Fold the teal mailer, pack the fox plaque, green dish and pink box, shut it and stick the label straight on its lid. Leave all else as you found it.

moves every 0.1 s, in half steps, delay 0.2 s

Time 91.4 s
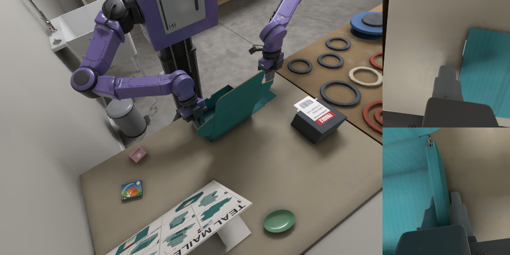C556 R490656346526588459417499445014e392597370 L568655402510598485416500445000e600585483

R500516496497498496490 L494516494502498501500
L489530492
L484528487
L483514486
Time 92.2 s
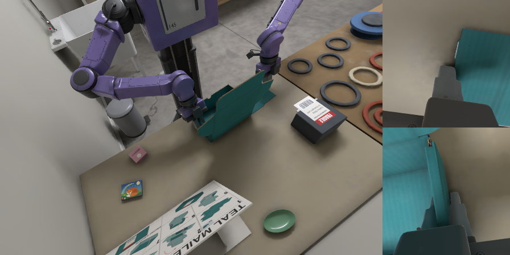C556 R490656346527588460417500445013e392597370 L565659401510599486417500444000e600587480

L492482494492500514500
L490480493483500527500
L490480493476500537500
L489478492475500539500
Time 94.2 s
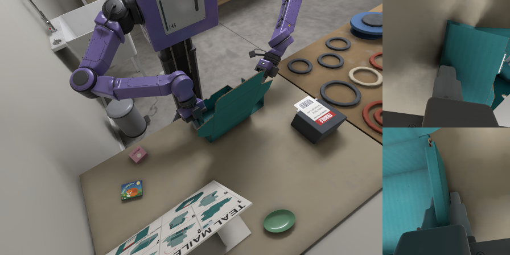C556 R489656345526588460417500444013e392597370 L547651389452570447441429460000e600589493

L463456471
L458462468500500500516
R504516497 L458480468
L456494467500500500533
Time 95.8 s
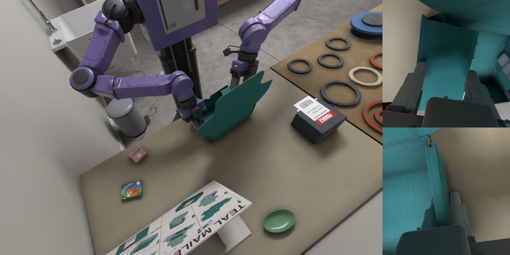C556 R489656345527588460417500444013e392597370 L528638376484593468421468448055e592581453

L504566484496494466500
R502506492502500501500 L502506492502500501500
L503506490502502513510e510508515
hold
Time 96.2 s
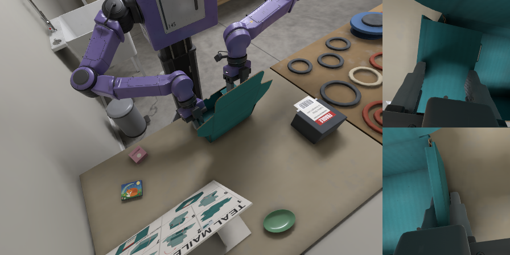C556 R489656345526588460417500445013e392598371 L527639375508596472417491445056e587577445

L501506494498500504496
hold
hold
hold
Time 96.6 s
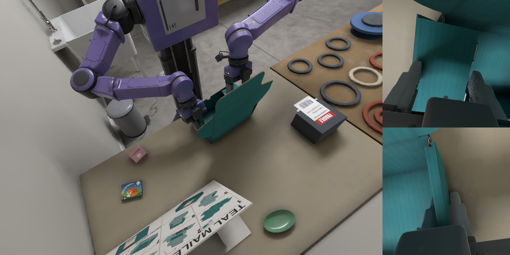C556 R489656344526588460417500444013e392598371 L528639375501597475417487446058e587578446

R501510498 L503486499498498504518
R501514498 L503464499496498507527
R501516498 L509436505493498517500e526482537
L517420511490500527504e539490562
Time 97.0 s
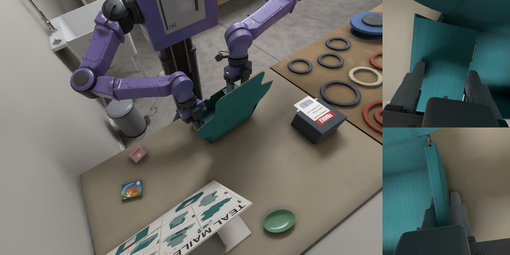C556 R489656344526588461417500444013e392598371 L528638375500597474417486446077e588576447

L536428526484500539500e555510605
L555446537475500546504e561526644
L571462545470500547500
L574470544469500545500
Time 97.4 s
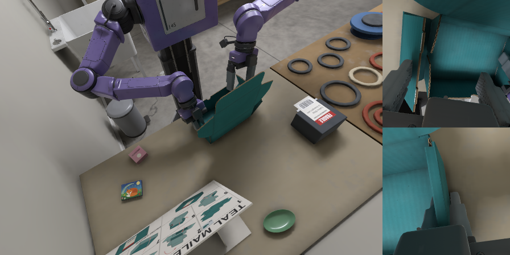C556 R489656344526588461417500444013e392597371 L531625378483593467422467447094e597577463

L552480530477500531500
L526492511
hold
hold
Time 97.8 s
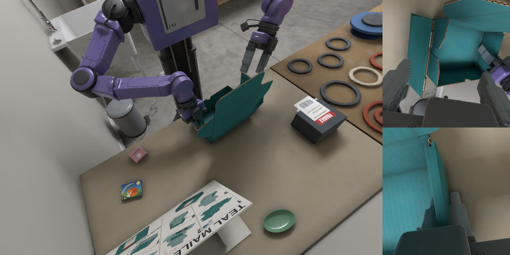C556 R489656344526588461417500444013e392597371 L542619386462579452433441455093e601579487

hold
hold
hold
L501504498502500501500
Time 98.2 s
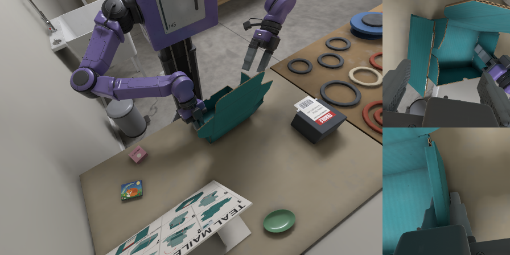C556 R489656345526588461417500444013e392597371 L542619386462579452433440455093e601579487

hold
hold
hold
L502528496497500505500
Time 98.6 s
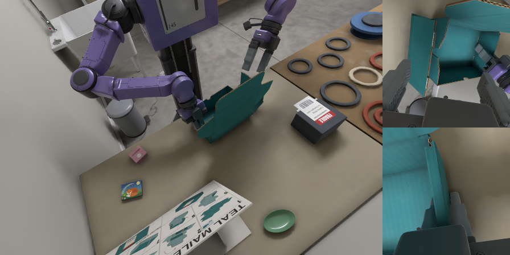C556 R489656345526589461417500444013e392597371 L542620386462579452434440455093e601579487

L500554496495500509500
L499574497493500512500
L499576497492500514500e497532519
L499578497492500514500
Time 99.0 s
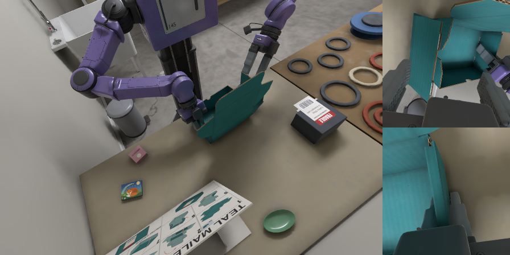C556 R489656345526589462417500444013e392597371 L542627386458576450436436457093e601582488

L496574495493500512500
L490556490494500508500
L479538484
L476522481499500502500
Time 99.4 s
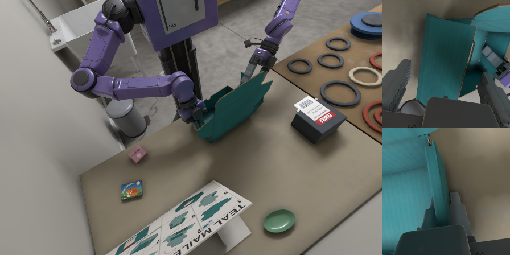C556 R489656345526589462417500444013e392598370 L541640385452570447441430460093e600587490

L475512480
L478502481
L479492484
L476480481
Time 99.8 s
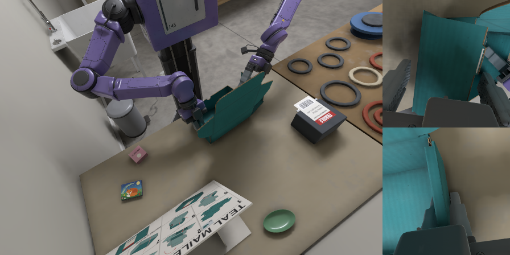C556 R489656345526589462417500444013e392598370 L537642382452570447442429460093e600589485

L469470477e495506470
L461468470
L458476468500500500486
L465494472
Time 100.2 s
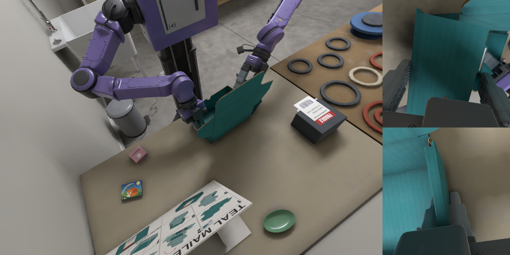C556 R489656345526589462417500444013e392598370 L532638379452570447442429460094e599590480

L475510480500500500474
L491522491
L501530498500500500490
L504536500507500490490
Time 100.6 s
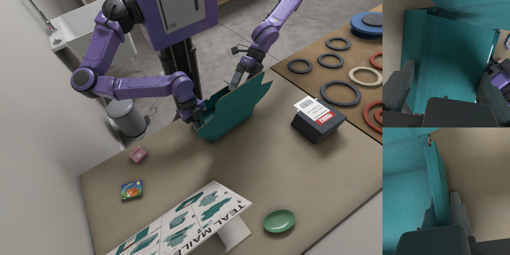C556 R489656345526589462417500444013e392598370 L527636376453570447441430460084e598590475

L501540498516500479490
L490534493521500470500
L484528487521500470500e481492433
L483522486521500470490e475492428
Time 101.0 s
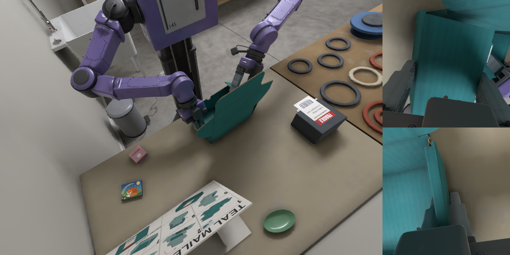C556 R489656345526589462417500444013e392598371 L529639377463580454432442454081e598588470

L486522488521500470490
L488522489521500470490
L491524491519500469500
L495528488514498466500
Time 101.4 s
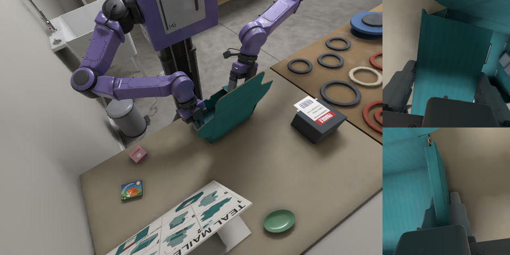C556 R489656345526589461417500444013e392598370 L527641376481592466422465447079e593584456

L499536488506496463500e461492441
L507542488498496462500e467504455
L512546486489496465500
L516548483483498468500
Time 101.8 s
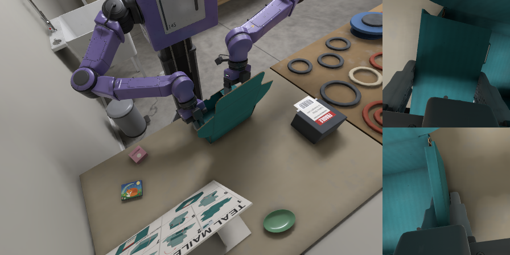C556 R489656345526589461417500444013e392598370 L527645375504596472418487444079e586581445

L519554485482498470500
L522564485482498474490
R504514497 L524574485483498482500
R505506491502500501500 L506506489501500503500
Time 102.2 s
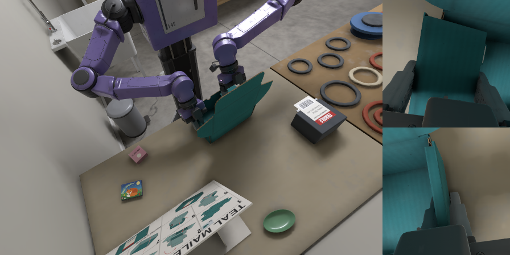C556 R489656345525589461417500445013e393598370 L528646374525590464417501445077e582579440

hold
hold
hold
hold
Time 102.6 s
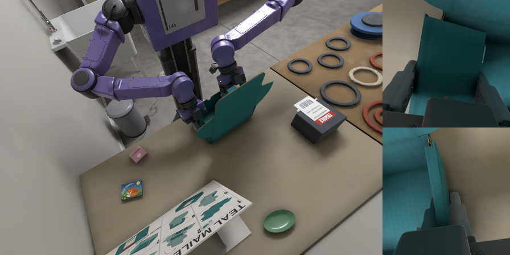C556 R490656344525589462417500445013e393598370 L528646373524590464417501445077e582578439

R502512501 L495500497499502511517
R502516501 L489494494496502520500
L489488494493504535500e534520543
L489482494489504546500e546528563
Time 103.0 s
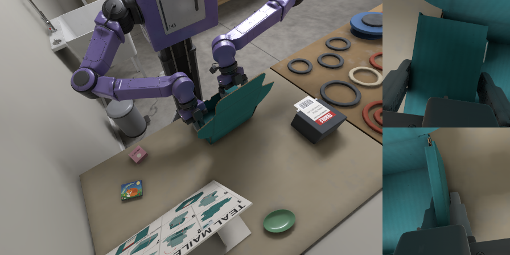C556 R490656344525589462417500445013e393597370 L527646372519591463416496445094e583579441

L491478495488504552500e549530574
L491476495486504556500e546528579
L495476497484506555500e541526581
L498478499484508555500e535526582
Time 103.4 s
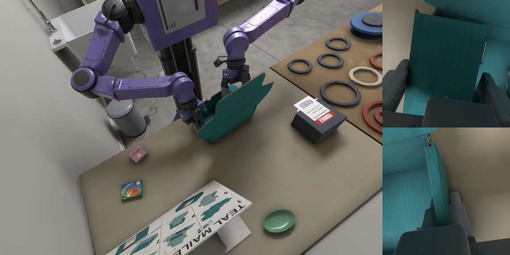C556 R490656344525589462417500445013e393597370 L526642372491590457421467448094e591583453

L504480502485510553500e531524582
L505480503483510552500e524524579
L507482504479508552500e517526577
R501516498 L509484505475506550500e513528577
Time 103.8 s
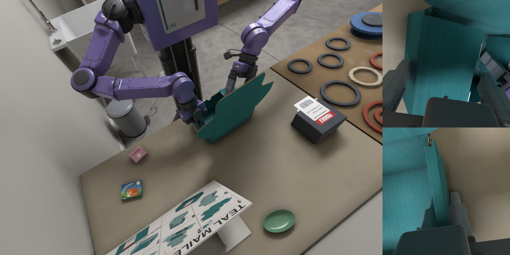C556 R490656344525589462417500444013e393597370 L526638373460577450434438457094e597588467

L512486507474504549500e508532574
L515488506473500547500
L513492500480498533500
L508498498
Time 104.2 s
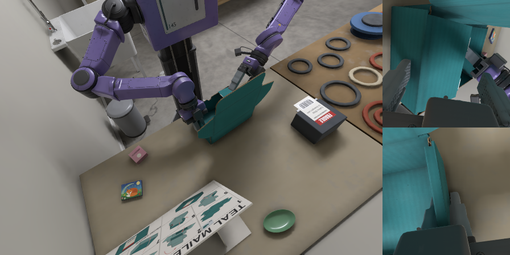C556 R490656344525589462417500444013e393597370 L527635374439553441455415470094e598593481

hold
hold
hold
L497512496504498493500
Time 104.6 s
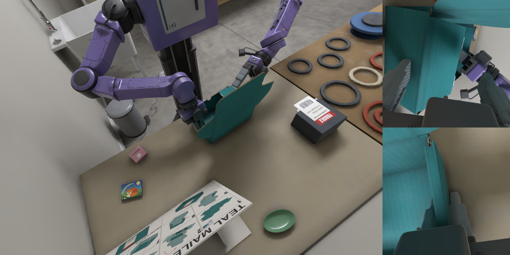C556 R490656344525589462417500445013e393597370 L528634375436546438462411474094e598595483

L494522494508496486486
L493528496512498482500
L497526496516500479488
L501524498517500477500
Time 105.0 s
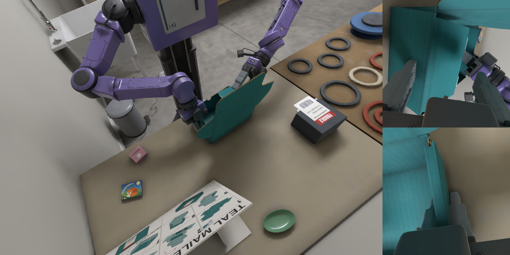C556 R490656344525589462417500445013e393597370 L528637374440552439456415470080e599593481

L501520498515500476489
L503518499515500476500
L499514497518500475497e496490466
L497510494526500464500e490484442
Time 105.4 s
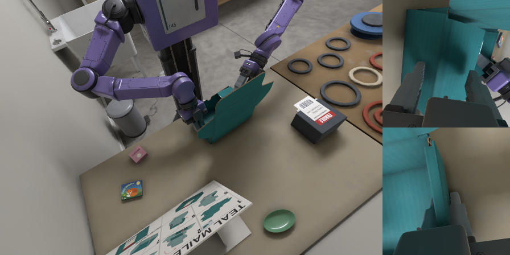C556 R490657344525589462417500445013e393597370 L528640375449566445444426463057e599590476

L491508491532500453500
L491506491533500452500
L494508490528500456500
L497510494524500459500
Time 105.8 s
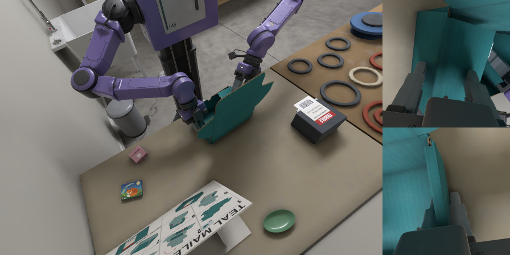C556 R490657344525589463417500445013e393597370 L527642374467585458429449452055e596586463

L499514493521500461500e461476425
L502520492516498461500
L505526491510496460497
L507532490498496461500
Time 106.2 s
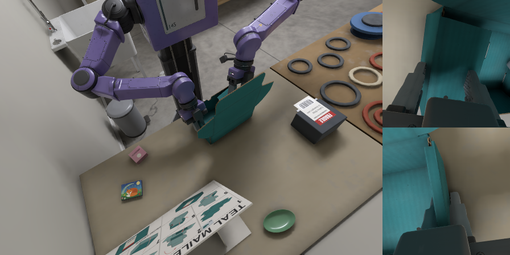C556 R490657344525589463417500445013e393597370 L527644373490595470420475446054e590581450

L513536489490496463494
L514538487486496467500
L514540487484498471494e478514477
L514538491483498473500e481516481
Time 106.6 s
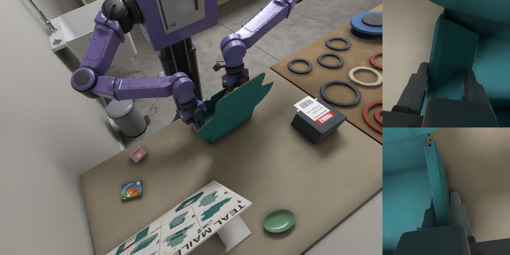C556 R489657344525589462417500445013e393597370 L528649372513594467417492444047e584578442

L511540492485500478500e482520483
L515530497491500484500e492514494
L518518505498500490488
L519508508501500494500
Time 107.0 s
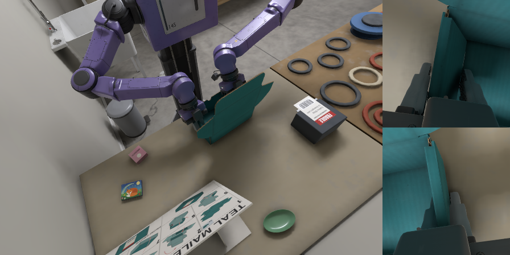C556 R489657344524589462417500445013e393597370 L530655371526587459417499444042e581581439

L514504508503500495470
L512502504505500496500
L510502503506500494500
hold
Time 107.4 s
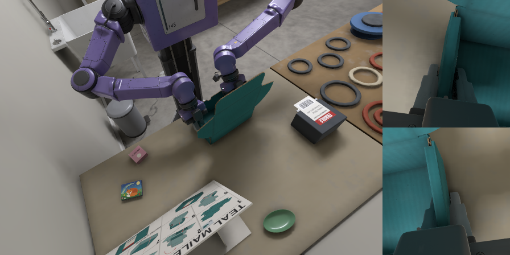C556 R489657344525589463417500445013e393597370 L532655372528587459417501444019e582581440

L504500500
hold
hold
hold
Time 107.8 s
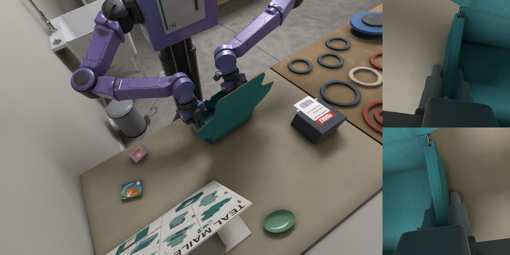C556 R489657344525589463417500445013e393597370 L533655373529587460417502444015e582580440

L504502497
hold
hold
L504502497502498496507
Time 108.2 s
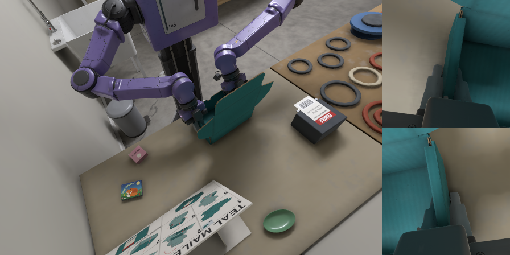C556 R489657344525589463417500445013e393597370 L533655373529587460417503445013e582580440

L504504497
L503512499503498495500
L501518498503500495507
L501526498
L499534497502500496507
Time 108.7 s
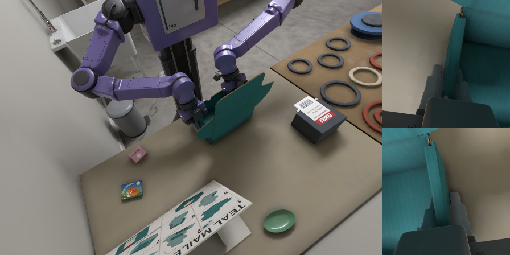C556 R489657344524589463417500445013e393597370 L533655373530587461417504444014e582580439

L499536497502500496507
L501536498502500496500
hold
L502532496
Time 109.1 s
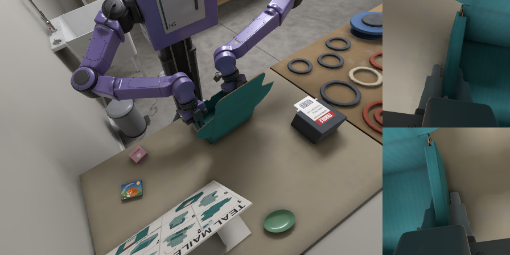C556 R489657344524589463417500445013e393597370 L533656373530587462417504444016e581580439

hold
hold
hold
R503516499496500498507
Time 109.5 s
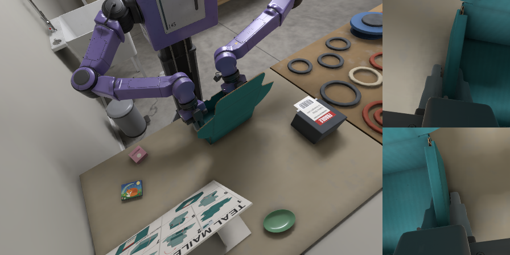C556 R489657344524589463417500445013e393597370 L533657373529588463417504445015e581580439

R501518498491498500500
R500522500486498501500
R498526499485498503507
R500530500486500504500
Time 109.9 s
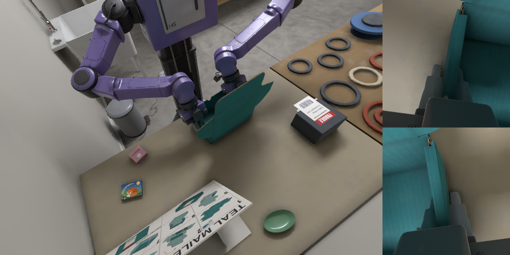C556 R489657344524589461417498444014e393597370 L533657373529588463417504445015e581580439

R499532502489500503507
hold
hold
R501532503493500501507
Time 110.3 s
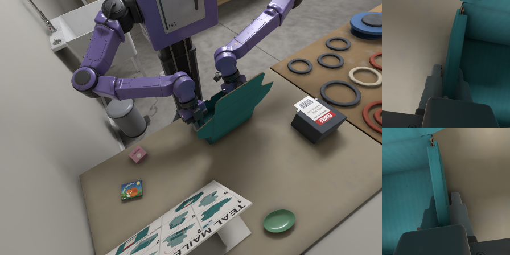C556 R489657343523588458418495444015e394597370 L533657373529588463417504445015e581580439

hold
hold
hold
hold
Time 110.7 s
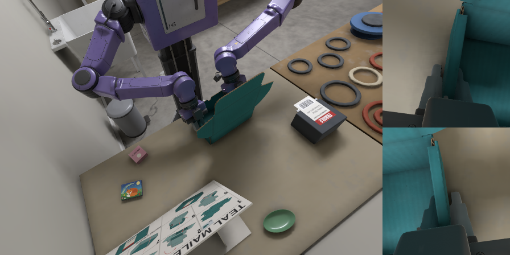C556 R489657343523588458418495444015e394598370 L533657373529588463417504445015e581580439

hold
hold
hold
hold
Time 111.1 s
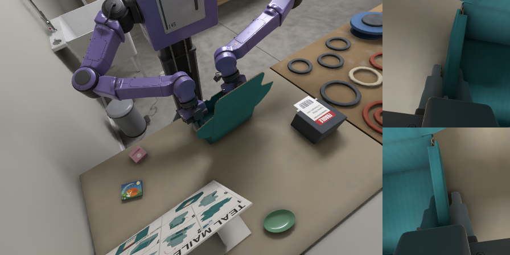C556 R489657343523588458418494444015e394598370 L533657373529588463417505445015e581580439

R501516503494502499514 L503516495497500494515e492510494
R501498503 L503498495e496500495
R502460501 L503460495e499480497
R503420499 L503418495e505460503
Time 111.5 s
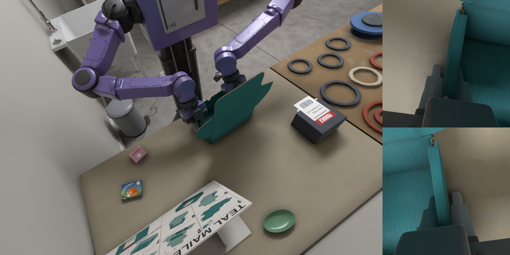C556 R489657344522588458418494444029e394598370 L533657373529588463417505445030e581581439

R501384498e496472495 L502386496e508442506
R499384502e498456490 L501384503e507440508
R499420502e502468492 L501422503
Re501478494 L500464500
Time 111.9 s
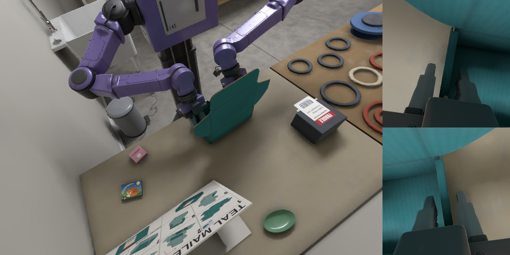C556 R489642343523587456417494444029e393593369 L534642373531587462417506445030e583572441

hold
R501502498
hold
hold
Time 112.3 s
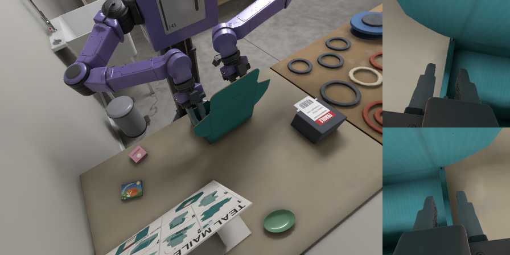C556 R489635343523587455417493444029e393590368 L534635373532587462417506445030e583569441

hold
hold
L499500502
hold
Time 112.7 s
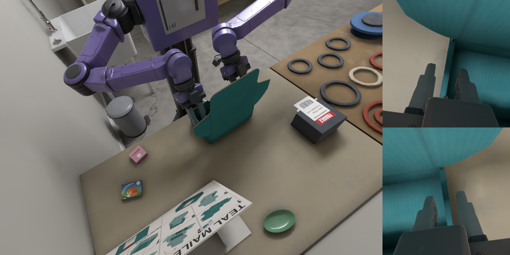C556 R489635343523586455417493444029e393590368 L534635373532587462417506445030e583569441

hold
hold
hold
R475502480503488504508 L534502516
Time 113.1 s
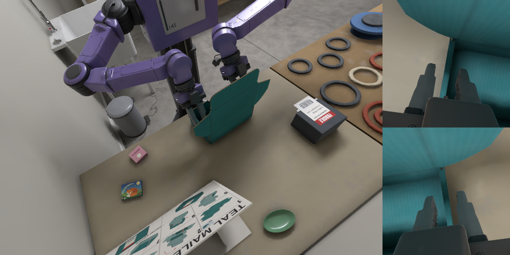C556 R489635343523587455417493444029e393590368 L534635373532587462417506445030e583569441

R446502457505474507519 L570502535e548504562
R417500435506462510500 L594500548e562506588
R402500425508454511529 L599500553e561506598
R394502418507452513500 L600500551e551506600
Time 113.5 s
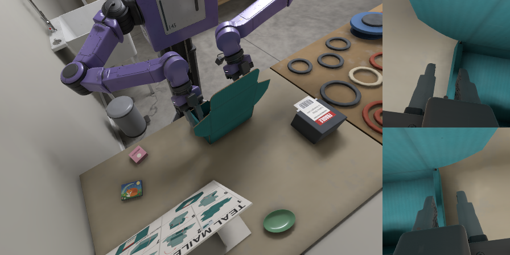C556 R484635339524588459423492437029e385587371 L541635376532587462417506445030e590570450

R392502415509450514540 L594502548e544506601
R392502415509450514500e461486527 L564502532e527508569
R390500414509450512510e478490515 L532502517
R389502415509450512500e489496508
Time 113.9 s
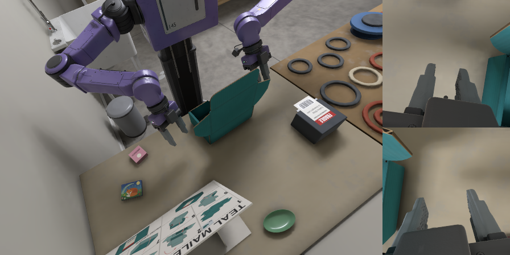C556 R465636324528592472446491417069e374583377 L558635386532587462417506445030e598571467

R389504415507448513503e505500496
R389510415507448513500e515506490 L499500497
R391516416507450513500e530510478
R391524419509450514500e547512468
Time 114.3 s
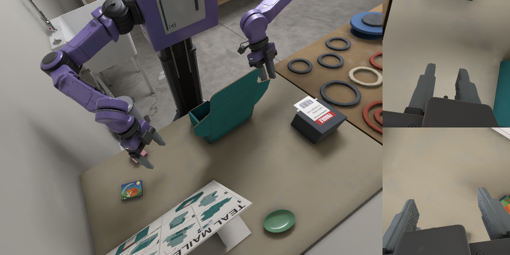C556 R445636309528595486475493404082e374583378 L560635387532587462417506445030e599571468

R397534422509450514500e564516462
R415552438507454513500
R440566456505462512500
R467550478502476510500
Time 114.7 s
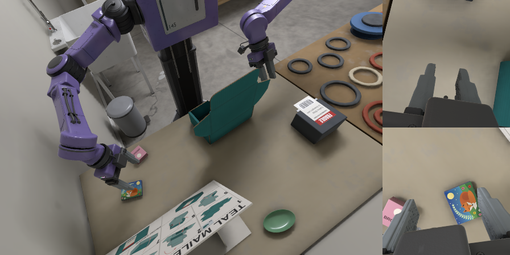C556 R426640294523597499506498400082e384586371 L560635387532587462417506445030e598571468

R487526491
hold
hold
hold
